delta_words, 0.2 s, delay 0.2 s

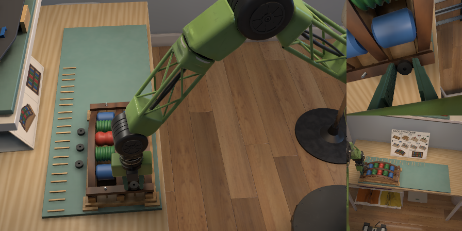R -102 1144 777, 0 100 0, 100 0 9, 33. Base. Camera 2001, 1 73 68, 100 -1 0

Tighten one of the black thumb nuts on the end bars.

R right 0 ccw 37 B500500500
